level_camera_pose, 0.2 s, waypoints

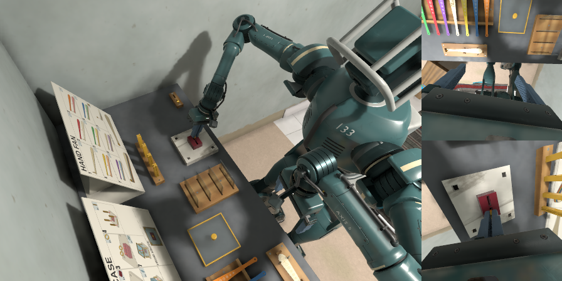R -27 927 710, -32 93 -19, -80 -37 -47, 4. L 231 698 302, 0 100 0, -32 0 95, 110. Base. Camera 1768, 3 81 59, 100 -4 0
R493732427468593481420463453004 L558674326500600500468500595110 B500500500

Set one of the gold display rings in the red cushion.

R492732427479597488416476451000
